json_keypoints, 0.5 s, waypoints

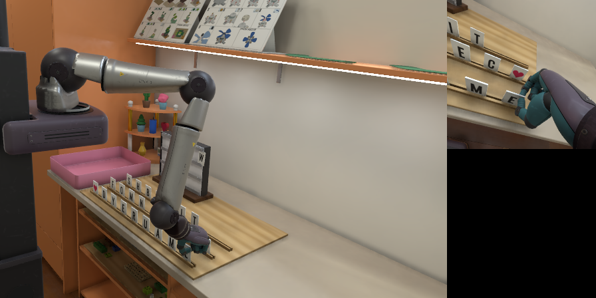R 350 -218 49, 11 22 -97, 99 -10 9, 0, tips 17 38 106, 19 52 108, 6 43 72, -10 40 64, -21 39 58. Base. Camera -298 -1041 696, 64 71 -28, 75 -65 8
{"arm": {"points": [336.7, -244.3, 165.0, 340.0, -216.6, 47.8, 359.8, -218.5, 49.6], "thumb": [17.5, 38.1, 105.7], "index": [19.5, 52.0, 107.7], "middle": [6.4, 43.3, 72.0], "ring": [-9.7, 39.9, 63.8], "little": [-21.2, 39.1, 57.9]}, "base": [0.0, 0.0, 0.000]}

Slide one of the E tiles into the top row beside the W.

{"arm": {"points": [352.5, -229.9, 238.4, 355.7, -202.3, 121.2, 375.6, -204.2, 123.0], "thumb": [19.4, 54.2, 96.7], "index": [22.4, 37.0, 97.7], "middle": [6.5, 43.4, 66.3], "ring": [-9.5, 39.9, 58.2], "little": [-20.5, 39.8, 54.0]}, "base": [0.0, -0.2, 0.000]}
